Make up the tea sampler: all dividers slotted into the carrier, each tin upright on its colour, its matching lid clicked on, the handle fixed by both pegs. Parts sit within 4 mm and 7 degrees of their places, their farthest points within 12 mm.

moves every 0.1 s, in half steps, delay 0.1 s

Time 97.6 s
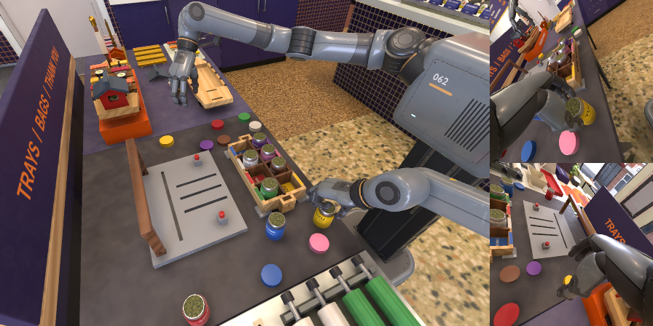C547 R455608428500600500464500407068t517504624i527589625m506589624r487540567e547575455 L558638339500600500570499428044t517486624i526425625m506426624r487460567e633565258

Li499506500
Lt500492499i500504499m500503499r500500499
Lt500491499i500502499r500500498
Lt500490499i500502499m500503499
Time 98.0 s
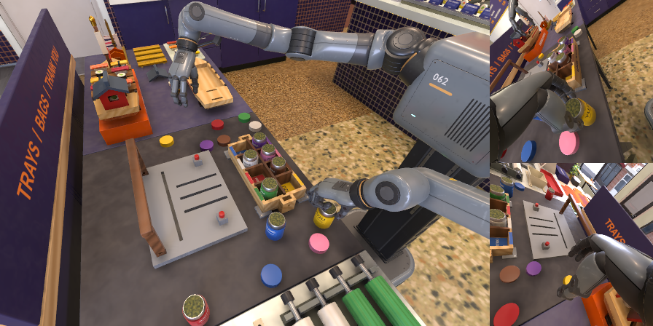C547 R455608428500600500464500407068t517504624i527589625m506589624r487540567e547575455 L558638339500600500570499428041t516485623i526427625m506428624r487460566e633565258

Li500503500m500502500r500500498
Lt501493500i500504500m500503500
hold
Lr500499499
hold
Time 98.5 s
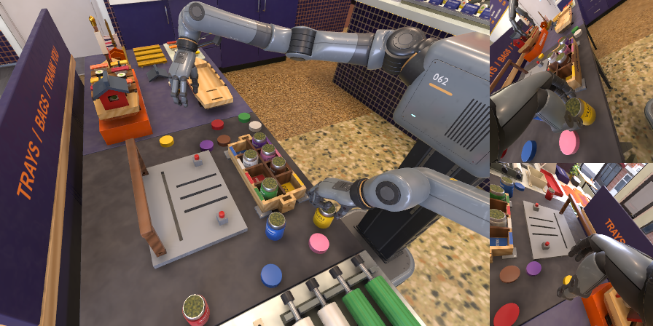C547 R455608428500600500464500407068t517504624i527589625m506589624r487540567e547575455 L558637339500600500570500428040t516484624i526427625m506428624r487459563e633565258

L500498502
L499480504
L492458510e493470504
L480446521500492500500t501493499i500504499m500503499r500500499
L469446536500484500500t501490499i499507499m500506499
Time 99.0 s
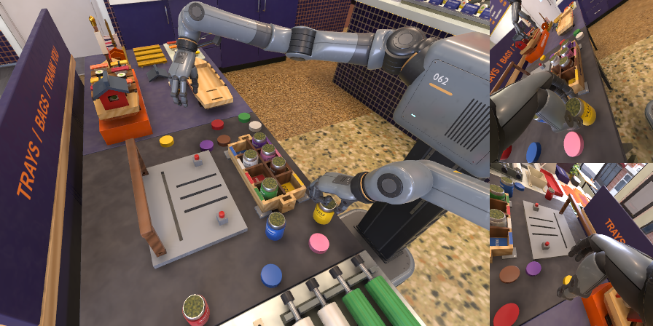C547 R455608428500600500464500407068t517504624i527589625m506589624r487540567e547575455 L555629343501600500573499431039t517483624i526427625m506428624r487459563e631561259

L459452548500476500500t501489498r500500498
L452456554500470500500t502488498
L447462557500466500500t502486498i499507499m500506498
L446466559500464500500t502485498m500507498e431494548
